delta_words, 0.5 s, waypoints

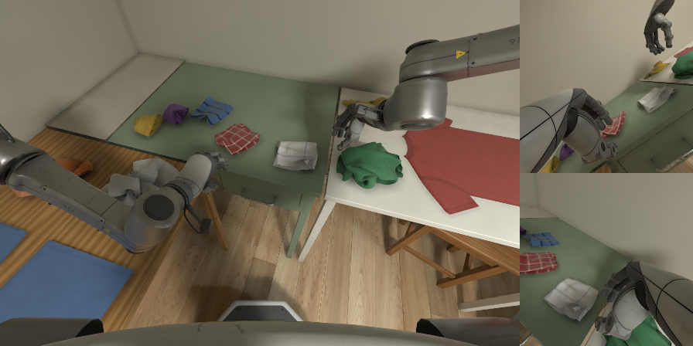R 220 441 443, -26 97 2, 8 0 100, 34, tips 14 25 134, 25 76 135, 7 76 135, -11 76 131. L -111 491 354, 17 86 47, -28 50 -82, 32, tips 15 -27 134, 25 -75 135, 6 -74 135, -12 -75 132. Base. Head 0 53. Camera 1394, 0 80 59, 100 0 0

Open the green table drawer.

R near 1 tipaway 0 open 1t500500500i500501500m500500501r500499500 L right 18 down 30 near 7 tipaway 1 close 11t501489497i500506499m500503500r500504500 E500500
